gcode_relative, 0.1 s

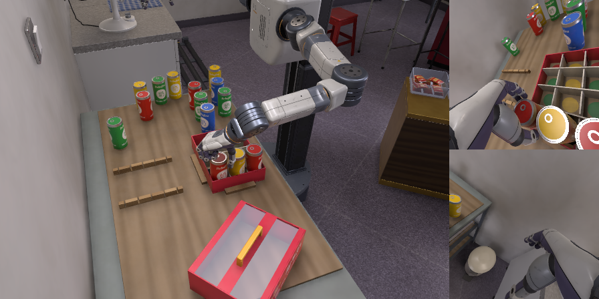R 480 -288 1133, 0 0 -100, 100 0 0, 96, tips 15 -12 123, 21 106 124, 4 106 125, -13 107 122, -28 104 102. L 494 530 936, -1 0 -100, -70 71 1, 64, tips 15 -7 125, 24 -86 125, 7 -86 125, -10 -41 62, -21 -40 56. Camera 736 1254 1649, -26 -71 -66, -94 34 0

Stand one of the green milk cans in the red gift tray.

T2 G91 G1 X0.0 Y0.0 Z6.9 A0.0 B0.0 C0.0 S63.4
T2 M100 (ring) 0.1 0.1 1.2
T2 M100 (little) 0.0 -0.1 0.9
